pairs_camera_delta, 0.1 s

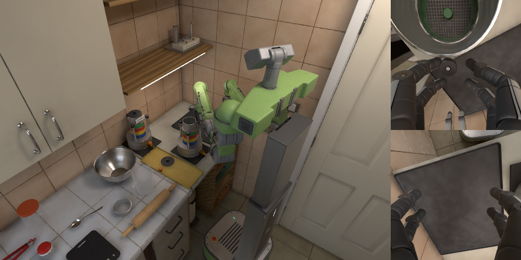R 233 -102 1749, 0 77 64, -76 42 -50, 105, tips 19 -61 146, 18 61 146, -18 61 147, -18 -61 147. L 35 -64 1635, 0 77 63, -41 -58 71, 36, tips 19 22 147, 18 -30 148, -18 -22 147, -18 23 147. Base. Camera 1221, 0 -77 -63

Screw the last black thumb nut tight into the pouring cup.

R: position x=+0 y=+0 z=+2 rotation rx=-0.1 ry=+0.0 rz=-0.1 grip=+1 thumb thumb_x=+0 thumb_y=+0 thumb_z=+0 index index_x=+0 index_y=+0 index_z=+1 middle middle_x=+0 middle_y=+0 middle_z=+0 ring ring_x=+0 ring_y=-1 ring_z=+0 | L: position x=+1 y=+5 z=-4 rotation rx=-0.1 ry=-3.9 rz=-2.9 grip=-5 thumb thumb_x=+0 thumb_y=+3 thumb_z=+0 index index_x=+0 index_y=+7 index_z=-2 middle middle_x=+0 middle_y=-3 middle_z=+0 ring ring_x=+0 ring_y=+2 ring_z=+0 | base forward=+0 left=+0 turn_left=+0.0
